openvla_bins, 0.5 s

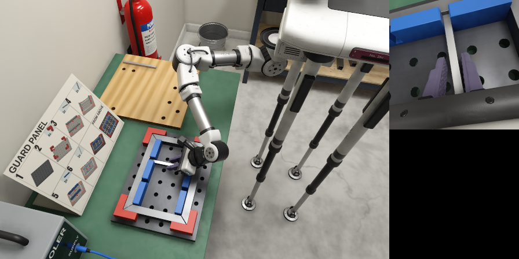R -88 132 1078, -71 26 65, 22 -79 56, 22. Base. Camera 999, 0 -58 -82

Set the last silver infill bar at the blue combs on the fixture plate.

131 115 109 128 128 128 71 128 128 128
